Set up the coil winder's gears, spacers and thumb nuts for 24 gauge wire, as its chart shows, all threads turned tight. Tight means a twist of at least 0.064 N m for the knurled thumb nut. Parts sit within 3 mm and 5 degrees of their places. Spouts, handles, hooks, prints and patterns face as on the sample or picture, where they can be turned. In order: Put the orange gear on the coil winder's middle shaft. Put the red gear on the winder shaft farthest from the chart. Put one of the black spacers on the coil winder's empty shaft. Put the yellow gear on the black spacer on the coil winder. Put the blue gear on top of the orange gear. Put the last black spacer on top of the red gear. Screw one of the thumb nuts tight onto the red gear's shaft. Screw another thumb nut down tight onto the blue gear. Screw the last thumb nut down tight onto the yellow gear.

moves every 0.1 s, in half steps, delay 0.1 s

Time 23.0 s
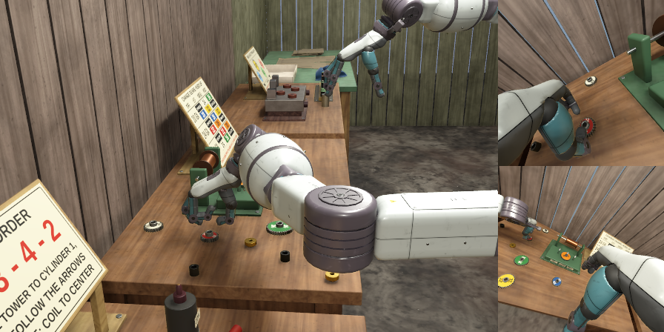C520 R573580611499600501406499533119t521486652i530630654m506630655e707534641 L469654549495600500600505500018t524468633i525415635m508446592e532600438

L500506500
L500500500
hold
hold
hold
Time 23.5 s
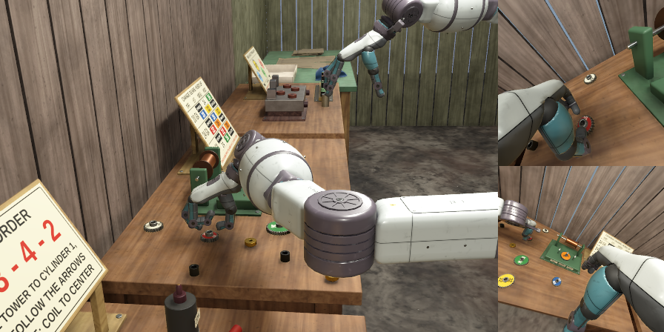C520 R573580611499600501406499533119t521486652i530630654m506630655e707534641 L469655549495600500600505500018t524468633i525415635m508446592e532601438

L500510500t500497500i501504500
L499520498t500495500i501505500e500502500
L499524498i501505500
L498518501i500505500
L500512500i500505500
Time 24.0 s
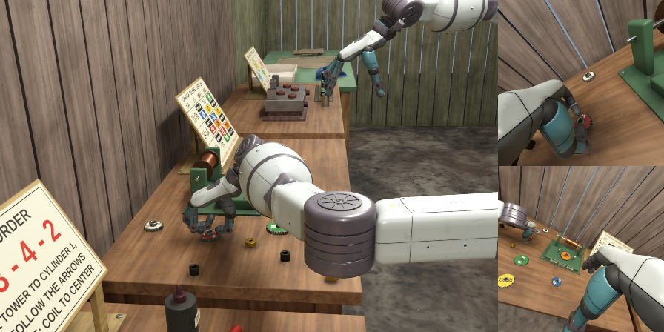C520 R573580611499600501406499533119t521486652i530630654m506630655e707534641 L469659549495600500600505500010t524464633i526420635m508446592e532602438

L500506500i500505500
Lt500498501i500501500
Lt500497501i500499500
hold
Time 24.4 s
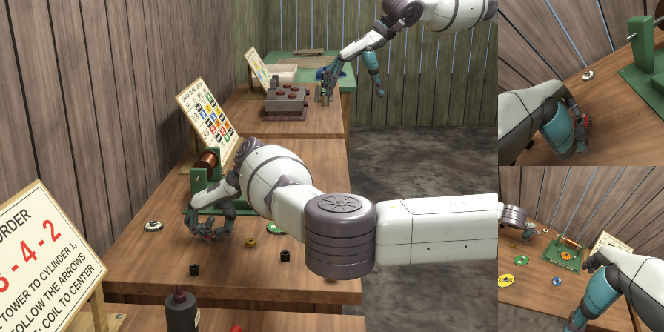C520 R573580611499600501406499533119t521486652i530630654m506630655e707534641 L469659549495600500600505500007t524462633i526423635m508446592e532602438

Lt500496500
hold
Lt500497500
Lt500497500
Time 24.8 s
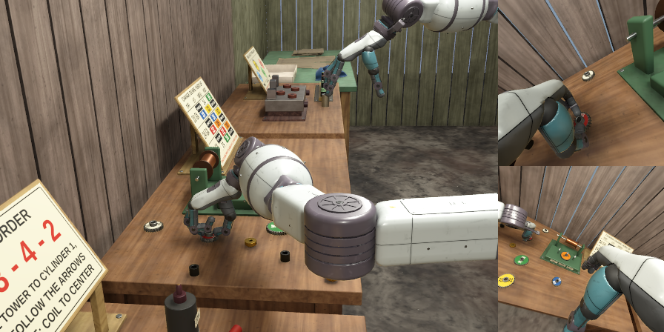C520 R573580611499600501406499533119t521486652i530630654m506630655e707534641 L469659549495600500600505500005t524459633i526421635m508446592e532602438

Lt501495498i501508497m500500499
Lt502487493i503516492m500500496
Lt503480489i504522488
Li504520489m500500496
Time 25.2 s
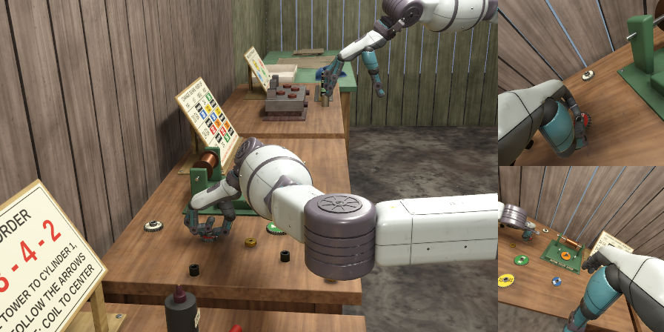C520 R573580611499600501406499533119t521486652i530630654m506630655e707534641 L469659549495600500600505500003t525457632i529423635m508446589e532602438

Li502521489m500500496
Lt502480490m500500496
Lt504480490m500500496
L500502500
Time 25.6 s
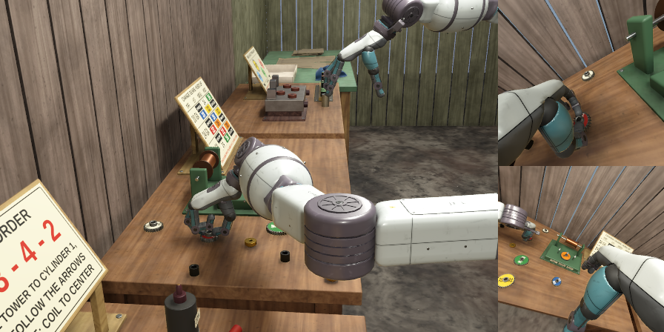C520 R573580611499600501406499533119t521486652i530630654m506630655e707534641 L469659549495600500600505500002t523457632i528423635m508446584e532602438

L498494501m500500496
L498484501
L501464504500502500500t505480489m500500497
L505446509m500499498
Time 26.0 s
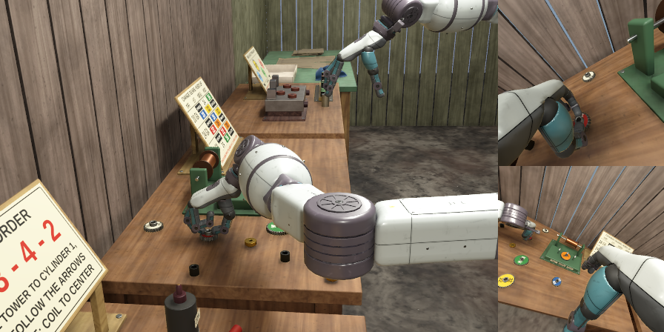C520 R573580611500600501406499533119t521486652i530630654m506630655e707534641 L469656549495600500600505500002t523457633i528423635m509446581e532601438

L510430524498504501500e500464519
L516426541498506501500e501458534
L523428564500506500500e501460554
L528440579500506500500e503470566
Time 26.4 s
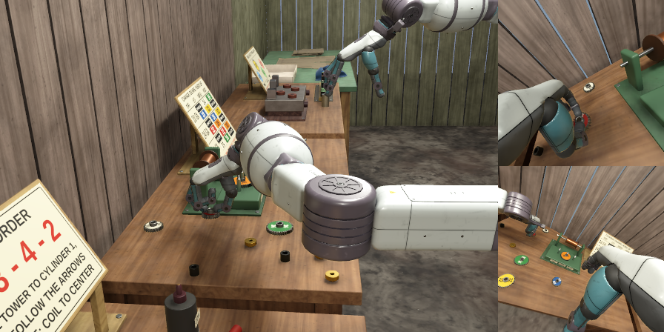C520 R573580611500600501406499533119t521486652i530630654m506630655e707534641 L473640559495600500600505496003t524457633i528423635m508445580e532593444

L532454591500508500500e505476578
L533464594500508500500e508482582
L534470596500508500500e512480587
L536478596500508500500e515486584
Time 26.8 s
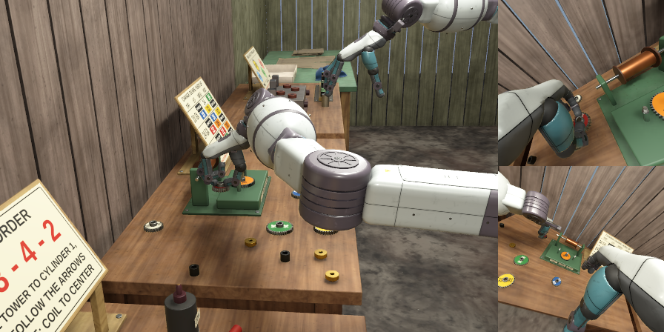C520 R573580611500600501406499533119t521486652i530630654m506630655e707534641 L478633577495600500599505491003t524457633i528423635m508445580e534589462

L536484597501508502500e518486587
L534488596501506502500
L530492585500504500500
L525500568500504500500
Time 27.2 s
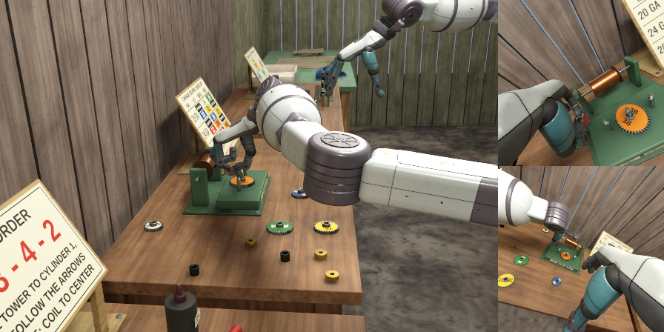C520 R573580611500600501406499533119t521486652i530630654m506630655e707534641 L486630598496600500599504486003t524457633i528423635m508445580e538587480

L516510543
L508516523503502501500
L503512508
L501504502
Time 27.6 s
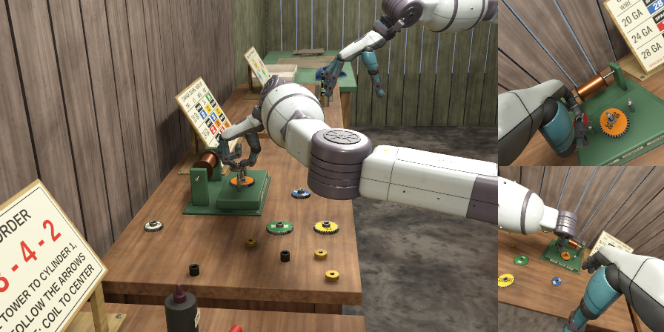C520 R573580611500600501406499533119t521486652i530630654m506630655e707534641 L488633603495600501599505485003t524457633i528423635m508445580e540589485

hold
hold
hold
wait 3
L500504500505504496500
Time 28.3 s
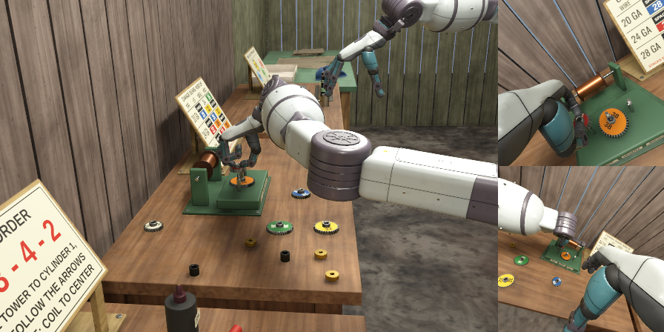C520 R573580611499600501406499533119t521486652i530630654m506630655e707534641 L488633603495600501599505484003t524457633i528423635m508445580e540589485

L500510500510508491500e491508480
L499514498508506491500
L499512498
L500518500
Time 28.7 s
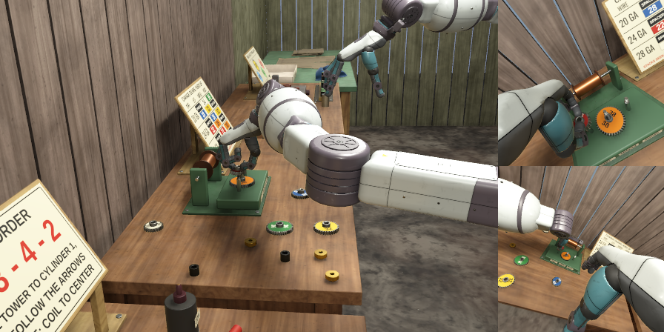C520 R573580611500600501406499533119t521486652i530630654m506630655e707534641 L488635603500600505598501481003t524457633i528423635m508445580e539591482

L501522502
L501526502
L500528500
L499528498
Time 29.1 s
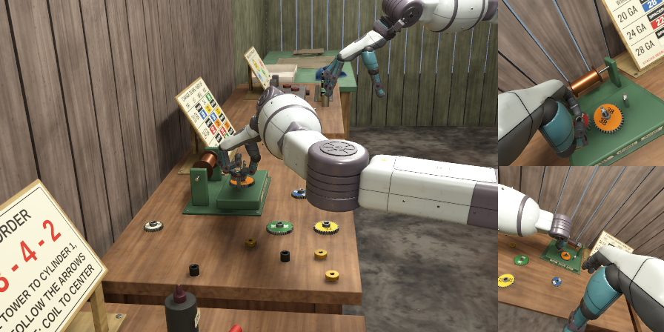C520 R573580611499600501406499533119t521486652i530630654m506630655e707534641 L488642603500600505598501481003t524457633i528423635m508445580e538594482

L500526500
L502524499
L502524499
L500520500
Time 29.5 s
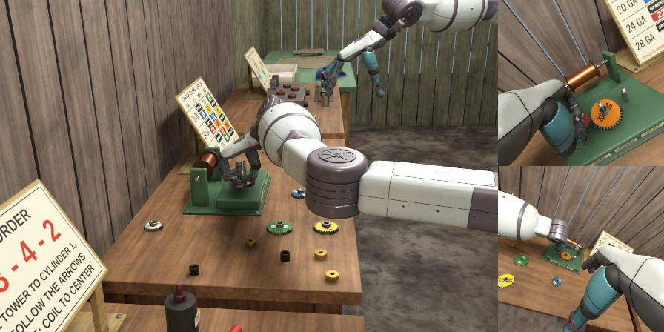C520 R573580611499600501406499533119t521486652i530630654m506630655e707534641 L488647603500600505598501481003t525457633i528423635m508445580e538597482

L500516500
L500512500
L500508500500502500500e499498498
L500504500500510500500e497498491
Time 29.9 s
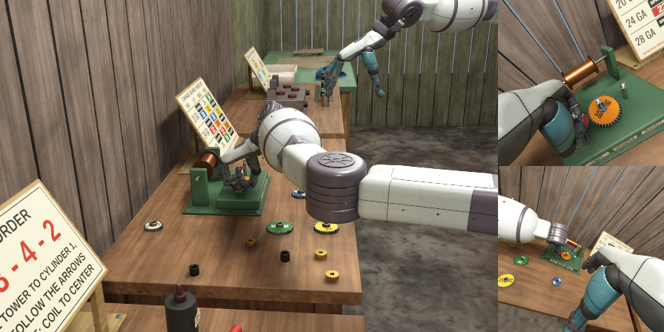C520 R573580611499600501406499533119t521486652i530630654m506630655e707534641 L488649603500600505598501480003t525457633i528423635m508445580e538599482

L500502500500518500500e495500485
hold
hold
hold
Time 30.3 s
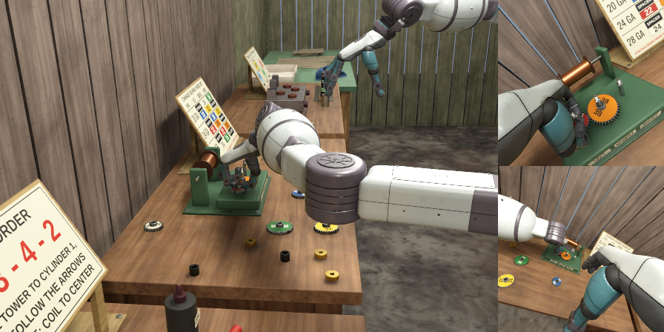C520 R573580611499600501406499533119t521486652i530630654m506630655e707534641 L488649603500600505596501473003t525457633i528423635m508445580e537598480

hold
Lt502489495i501511494
L500500500500502500500t501500500i500501500
L500498500t500501500i500499500
